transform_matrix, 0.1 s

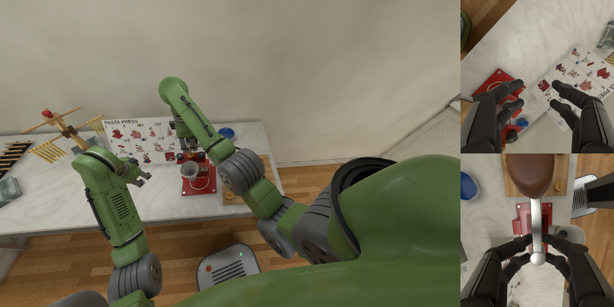R 554 -10 342, -1 0 -100, -96 27 1, 9, tips 18 -12 145, 18 12 145, -18 18 145, -18 -17 145. L 524 226 298, 45 2 -90, 75 53 39, 45, tips 19 31 147, 18 -30 147, -18 -31 147, -18 30 147. Base. Camera 105 -23 854, 56 -20 -81, -34 -94 0
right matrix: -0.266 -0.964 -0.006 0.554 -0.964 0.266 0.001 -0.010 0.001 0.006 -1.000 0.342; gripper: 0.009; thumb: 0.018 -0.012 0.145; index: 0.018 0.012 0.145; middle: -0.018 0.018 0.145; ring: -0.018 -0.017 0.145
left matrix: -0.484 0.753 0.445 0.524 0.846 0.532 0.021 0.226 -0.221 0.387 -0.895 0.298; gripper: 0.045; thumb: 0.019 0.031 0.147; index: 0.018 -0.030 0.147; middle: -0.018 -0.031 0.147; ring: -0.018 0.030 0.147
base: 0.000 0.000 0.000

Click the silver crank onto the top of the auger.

right matrix: -0.267 -0.964 -0.002 0.554 -0.964 0.267 -0.002 -0.010 0.003 0.002 -1.000 0.349; gripper: 0.000; thumb: 0.018 0.023 0.121; index: 0.018 -0.037 0.104; middle: -0.018 -0.031 0.109; ring: -0.018 0.032 0.109
left matrix: -0.484 0.752 0.447 0.522 0.847 0.532 0.022 0.226 -0.221 0.389 -0.894 0.298; gripper: 0.046; thumb: 0.018 0.031 0.147; index: 0.018 -0.031 0.146
